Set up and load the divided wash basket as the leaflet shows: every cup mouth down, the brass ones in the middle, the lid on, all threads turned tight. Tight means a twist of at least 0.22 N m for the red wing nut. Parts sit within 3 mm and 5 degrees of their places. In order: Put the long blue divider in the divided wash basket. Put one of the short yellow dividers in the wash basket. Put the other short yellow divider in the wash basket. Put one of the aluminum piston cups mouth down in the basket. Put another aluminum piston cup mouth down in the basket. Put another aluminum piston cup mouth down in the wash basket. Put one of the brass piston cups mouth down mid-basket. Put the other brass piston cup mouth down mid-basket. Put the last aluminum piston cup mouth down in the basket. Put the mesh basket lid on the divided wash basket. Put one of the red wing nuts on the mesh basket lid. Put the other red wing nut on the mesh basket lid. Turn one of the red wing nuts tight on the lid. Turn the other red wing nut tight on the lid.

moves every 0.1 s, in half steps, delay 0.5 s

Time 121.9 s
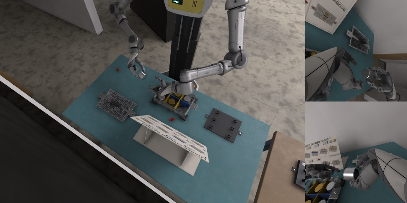C560 R475712423554559440427498432025t514521634i516575635m507548568r489547560e431678550 L491713409434501575553430548037t513486634i517413635m507453580r489456571e616683425

R502498502t504535489
Rt504535489
Rt504535489
R504498504t504535489
Rt504535489
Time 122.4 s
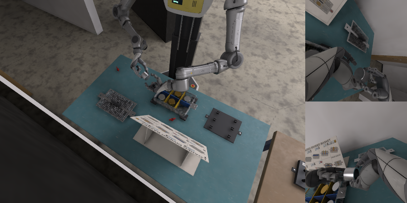C560 R478712423555556438425500433025t514521634i516575635m507548568r489547560e433680550 L488713412433500574553429547037t513486634i517413635m507453580r489456571e615684426

Rt504535489
R502498500t504535489
Rt504535489
Rt504535489 L501500508502500502500t500498500i499502500
Rt504535489 L496502519504500504500t500495500i500506500
Rt504535489 L491500525t500500501i500501500
Rt504535489 L488498523t500498500i500503500
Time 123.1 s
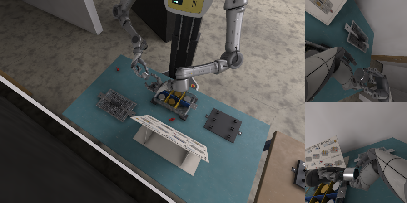C560 R478712423555556438426500433025t514521634i516575635m507548568r489547560e434680550 L488713412433500574553429547037t513486634i517413635m507453580r489456571e615684426

Rt504535489 L490498517500500502500t500498500i500505500
Rt504535489 Li500505500
Rt504535489 Lt500497500i500502500
R502498502t504535489 Lt500497500i500499500
Rt504535489 L502498502t501496500
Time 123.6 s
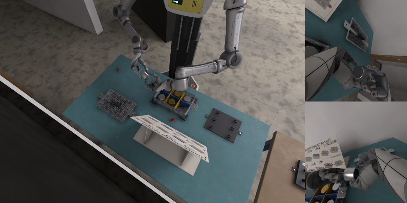C560 R478712423555556438426500433025t514521634i516575635m507548568r489547560e434680550 L486713416433498574554429546033t513484634i516416635m507453580r489456571e614685428

Rt504535489 Lt501496500
Rt504535489 Lt501496500
Rt504535489 Lt500495499i501507499
Rt504535489 Lt501482496i502521496m500500498r500500498
Rt501518496i502482495 Lt503470491i504533491m500500496r500500497
R502498502498498502500t500501500i500499500 Lt503466489i504534489r500500497
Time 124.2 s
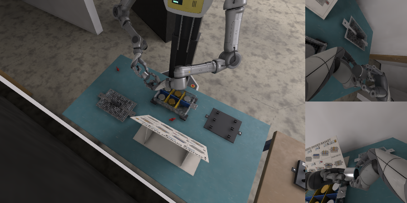C560 R478712423555556438426500433025t514521634i516575635m507548568r489547560e434680550 L485713417433497574554429546027t514478634i516418636m507453580r489456571e614686429

Rt500499500i500501500 Lt504465488i505535488m500500497r500500497
R500498502500500500500 Lt504465488m500500497r500500497
Ri501500500 Lt503465488m500500497r500500497
Rt500500499i500501500 Lt503465488m500500497r500499497
R495498511t499496500i500505500m500500501 L509498493t503466488m500500497r500499497
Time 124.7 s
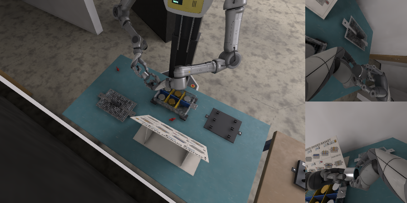C560 R478712423555556438426500433026t514520634i516575635m507548568r489547560e434680550 L485713417433497574554429546023t514476634i516421635m507453577r489456569e613686429

R482498524t499494500i500510500m500499506r500498505 L524500479t503466488m500500497r500499497
R459498532504500504500t499494500i500509500m500498508r500497507 L532492456493498493500t503466488m500500497
R433500535509498509500t500498500i500505500m500499508r500497507e450444525 L529480429484496480500t503466488m500499498r500499498
R415502533512496515500t500501500m500500506r500499506e433424517 L526470409475496471500t503466488m500499498
R401504531514494521500e429412510 L526468403468494463500t503466488m500499499r500499499
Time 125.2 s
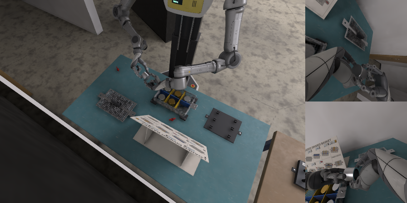C560 R478712423555556438426499433030t513518634i516578636m507548568r489547560e433680551 L485713417433497574554429546022t514475634i517421635m507453572r489456564e614686429

R394506523517494524500t501505500i500497500m500500503r500500503e427406494 L531470410465492457500t503466488
R395508511521492528500t501507500i500493500 L540474425463492456500t503466488
R398508489523492532500t502510501i500490500 L550482440463494458500t503466488
R405508462526492535500t501509501i500489500 L555488448463494458500t503466488
R417510436528490537500t501508500i500494500 L558494456463494456500t503466488
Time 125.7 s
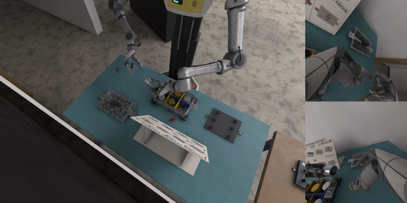C560 R461713432552565444427498431038t512513634i516588636m507547578r489543570e420664558 L492710399432519571541429557023t514475634i517421635m507452568r489454561e617675416

R435510416528490537500t500502500i500496500e468452369 L558498464463494456500t503466488
R457508402526492535500 L563502471463492456500t503466488
R482506391526492533500t500503499i500494499m500500499r500500499 L570506478463494456500t503466488
R508506389523492532500t500502500i500499500m499500500r500501500 L579514490463494456500t503466488
R526506389519494528500t500501500r500501500 L589524503463494456500t503466488
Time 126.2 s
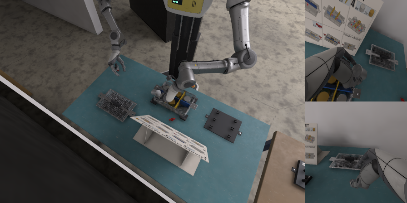C560 R433717429534587463434493425021t514524635i516576636m507547580r489543572e405643541 L505707379445566552509443582023t514475634i517421635m507452568r489454560e619662405

R533512396516494522500r500500501e546514366 L594532512466494459500t503466488e519500504
R533520410512496519500r500499500e552514382 L592538518470494463500t503466488
R523528435507498513500 L572542518479496472500t503466488
R513536470 L537544512490498485500t503466488
R506530495 L511534507t503466488
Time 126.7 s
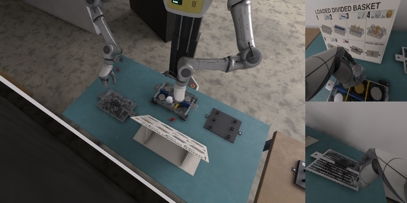C560 R424721401508599486443493418015t515528634i516572635m507547580r489544571e407641504 L524711371476595520485476596023t514475634i517421635m507452568r489454560e622657403

R502516504498500500500 L501516506t503466488
R502502504 Lt503466488
L500498504t503466488
Lt503466488
R502506502 L502508502t503466488
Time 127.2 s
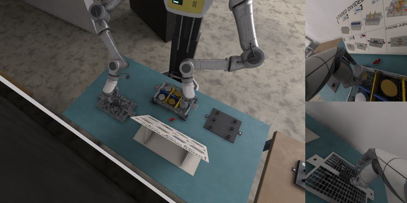C560 R428728384497600496446495416016t515528634i517573636m506547580r489543571e416645487 L543722372499600500479500598023t514475634i517421635m507452568r489454560e626660406

R500522502 L502524504t503466488
R500532502t501504500i500495500 L501540506t503466488
R500532500t501506500i500494500 L501550506t503466488e489518509
R500528500i500494500 L502550504498500498500t503466488e489516507
R500526502t501505500i500493500 L502542502t503466488
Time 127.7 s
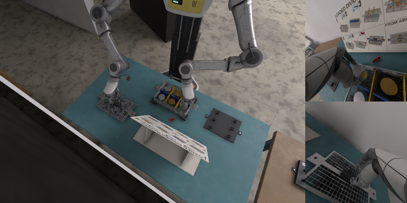C560 R428729384497600495446494416016t515528634i517573636m506547580r489543571e416646487 L543723372499600500479500598023t514475634i517421635m507452568r489454560e626661406

R502516502t501504500i501493500 L502534502t503466488
R502506502t501504500i501493500 L502522502t503466488
Rt501504500i500499499 L502510504t503466488
Rt500506498i501491497 L502502504t503466488
Rt502519493i504478491m501500497r500501497 Lt503466488
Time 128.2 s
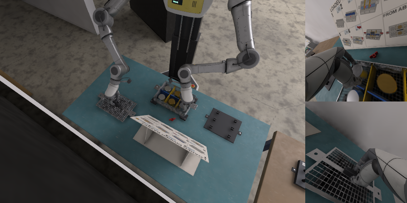C560 R428738384497600495446494416008t516533634i517567636m506547580r489543571e420652486 L543735373501600500479500598023t514475634i517421635m507452568r489454560e623666409

Rt503530487i506466484r500500497 Lt503466488
Rt504533484i506465481m501500496r500500497 Lt503466488
Rt504533484m500500497r500500497 L500498502t503466488
R500496502t504533485m500500497r500500497 Lt503466488
R498494502t504533485m500500497r500500497 Lt503466488
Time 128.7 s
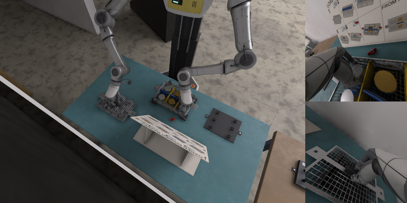C560 R428740384497600495446494416002t516537634i517563636m506547580r489543571e420653486 L543740373500600500479501598023t514475634i517421635m507452568r489454560e623667410

Rt504533485i507466482m500500497r500501497 Lt503466488
Rt504534484m500500497r500501497 Lt503466488
Rt504534484m500500497r500501497 Lt503466488
Rt504534484m500500497 Lt503466488
Rt504534484m500500497r500501498 Lt502474492i503527492
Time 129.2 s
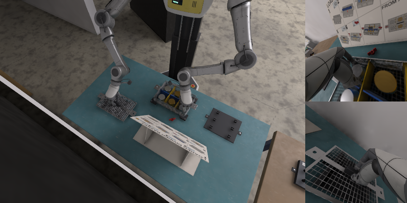C560 R428740384497600495446494416000t516537634i518561636m507547575r489543566e420653486 L543740373500600500479501598023t514475634i517421635m507452568r489454560e623667410

Rt504534484m500501498 L502498500500498500500t501491498i501509498
Rt504534484m500501498r500502499 Lt500501500i500499500
Rt504533484m500501499
Rt504534484 L502498502500502502500
Rt504533484 L502496502500500502500t500500499i500499500
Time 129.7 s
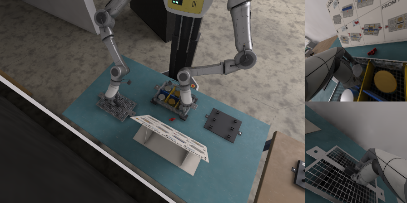C560 R427740384497600495446494416000t516537634i517561636m507547570r489545562e420653486 L543740373500600500479501598023t514475634i517421635m507452568r489454560e623667410

Rt504533485 L502494500500498500500t500502500i500498500
Rt504533485 L500476502t499504500i500496500
Rt504533485 L500458502500504500500m500500501r500500501
Rt504533484 L500446504500506500500t499504500m500501506r500502505e510472481
R502496502t504533484 L500442504500510500500r500501506
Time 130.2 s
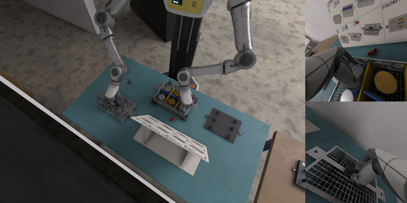C560 R427740384497600495446494416001t516538634i517561636m507549568r489547560e420653486 L543740373500600500478500598027t514478634i516419635m507452568r489454560e623667410

Rt504533485 L495450507500528500500t500501500i500501500m500500507r500501506
Rt504533485 L487464511500546500500m500500506r500501506
Rt504533485 L482480516500554500500m500500505e524460483
Rt504533485 L478490516500558500500r500501503
Rt504533485 L478496516502560500500m500500502
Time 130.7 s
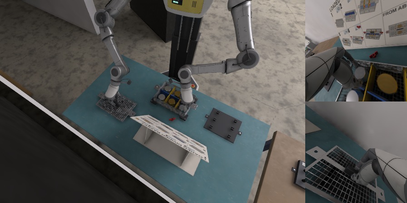C560 R427740384497600495446494416001t516538634i517561636m507549568r489547560e420653486 L543730373500600500481500598033t513483634i516415635m507452572r489455563e626662407

Rt504533485 L480498516502560500500
Rt504533485 L482498516500558502500e516462484
Rt504533485 L482498516500558502500
Rt504533485 L479496514502560502500
Rt504533485 L477496514502560502500
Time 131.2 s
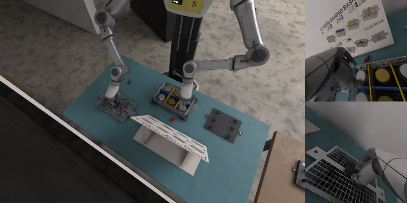C560 R428740384497600495446494416001t516538634i517561636m507549568r489547560e420653486 L538724376501600499526501597033t513483634i516416635m507453579r489457571e632653403

Rt504533485 L478496516502558502500
Rt504533485 L476498519502558502500
Rt504533485 L476502519500556502500e467450469
Rt504533485 L478508516500552502500e456452468
Rt504533484 L485520512502534500500e462476480
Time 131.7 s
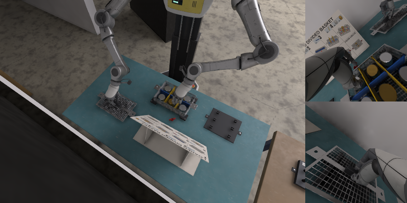C560 R428740384497600495446494416001t516538634i517561636m507549568r489547560e420653486 L532724380501600499573500568033t513483634i516416635m507453580r489457571e635643399

Rt504533484 L494528505502516500500
Rt504533485 L500520502
Rt504533485
Rt503533485
Rt503533485
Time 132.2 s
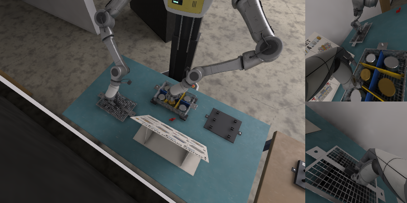C560 R428740384497600495446494416001t516538634i517561636m507549568r489547560e420653486 L526725384500600499597500524033t513483634i516416635m507453580r489457571e627633393

Rt503533485 L500500502
Rt503533485 L500512502
Rt503533485 L500524502
Rt503533485 L502526504
Rt503533485 L502522502
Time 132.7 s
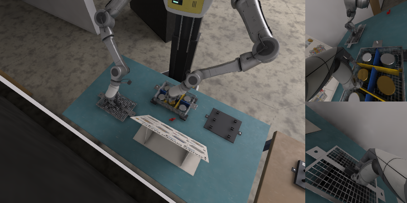C560 R428740384497600495446494416001t516538634i517561636m507549568r489547560e420653486 L526729384500600500598500520033t513483634i516416635m507453580r489457571e626634393

Rt503533484 L502518502
Rt503533484 L500518502
Rt503533485 L500518504
Rt503533485 L500514502
Rt503533485 L502508500
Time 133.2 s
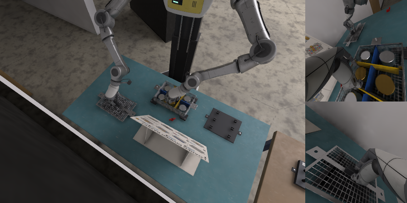C560 R428740384497600495446494416001t516538634i517561636m507549568r489547560e420653486 L525734384500600500598500521033t513483634i516416635m507453580r489457571e626638394

Rt503533485 Li499498500
Rt503533485
Rt503533485 Lt500499500i499501500
Rt503533485 Lt501496500i500505500
Rt503533485
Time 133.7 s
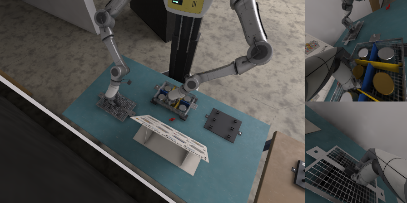C560 R428740384497600495446494416001t516538634i517561636m507549568r489547560e420653486 L526739384500600500598500520032t513483634i517417635m507453580r489457571e625642395

Rt503533485 Lt500496500i500505500
Rt503533485 Lt500497501i500500499
Rt503533484 Lt500501500i500502500
Rt503533484 Lt500496499i501506499m500500499r500500499
Rt503533485 Lt500492499i501511499m500500496r500500497
Rt503533485 Lt500489498i501512498
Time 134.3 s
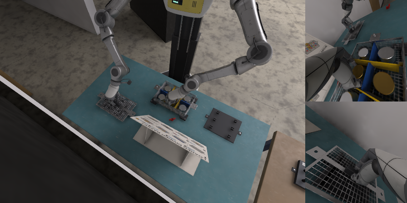C560 R428740384497600495446494416001t516538634i517561636m507549568r489547560e420653486 L525739384500600500598500521028t514480634i516420636m507453580r489457571e625642395

Rt503533485 Lt500490498m500500497r500500497
Rt503533485 Lt501488498i502512498m500500497r500500497
Rt503533485 Lt501488498m500500497r500500497
Rt503533485 Lt500488499i501512498m500500497r500500497
Rt503533485 Lt501488499m500500497r500499497
Rt503533485 L502496500t501488498m500500497r500499497
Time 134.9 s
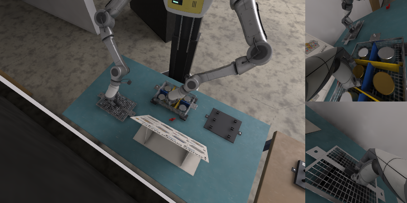C560 R428740384497600495446494416001t516538634i517561636m507549568r489547560e420653486 L525739384500600500598500521025t514479634i516422635m507453577r489457568e625642395

Rt503533485 L502496498t501488498m500500497r500499497
Rt503533485 L502498496t501488498m500500497r500499498
Rt503533485 L500498496t501488498m500499498
Rt503533485 L500498498t501489498m500499498r500498499
Rt503533485 Lt501488498
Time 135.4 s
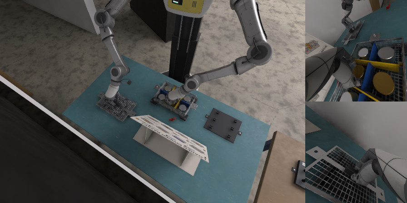C560 R428740384497600495446494416001t516538634i517561636m507549568r489547560e420653486 L526739384500600500598500521025t514479634i516422635m507452572r489456563e625642395

Rt503533485 Lt501488498
Rt503533485 Lt501488498
Rt503533485 Lt501488498
Rt503533485 L502496500t501488498
Rt503533485 Lt501488498
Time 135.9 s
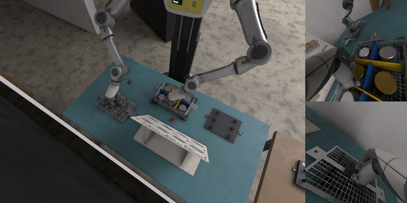C560 R428740384497600495446494416001t516538634i517561636m507549568r489547560e420653486 L525739383500600500598500521026t514479634i516422635m507451568r489453560e624641395

Rt503533484 L500496500t501488498
Rt503533484 L500498500t501488498
Rt503533485 Lt500488498
Rt503533485 Lt500488498
Rt503533485i507466482 Lt500488498
Rt503533485 Lt500488498
Rt503533485 Lt500488498
Rt503533485 Lt500488498e505518510
